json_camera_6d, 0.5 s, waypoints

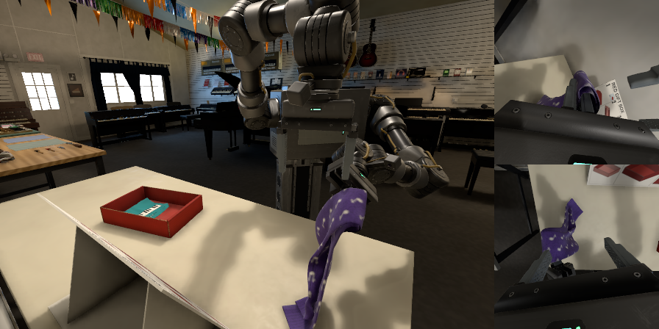R 119 7 420, 2 95 31, -93 -10 35, 100. L 194 96 428, -34 57 -75, -71 -68 -19, 4. Base. Camera 1254, -2 -95 -30
{"right": {"position": [0.119, 0.007, 0.420], "rotation": [-0.361, 0.293, -0.886, -0.933, -0.097, 0.348], "gripper": 0.100}, "left": {"position": [0.194, 0.096, 0.428], "rotation": [0.613, -0.469, -0.635, -0.713, -0.676, -0.189], "gripper": 0.004}, "base": [0.000, 0.000, 0.000]}

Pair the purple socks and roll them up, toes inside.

{"right": {"position": [0.119, 0.007, 0.420], "rotation": [-0.361, 0.292, -0.886, -0.933, -0.097, 0.348], "gripper": 0.100}, "left": {"position": [0.195, 0.096, 0.431], "rotation": [0.831, -0.200, -0.519, -0.441, -0.805, -0.396], "gripper": 0.000}, "base": [0.000, 0.000, 0.000]}
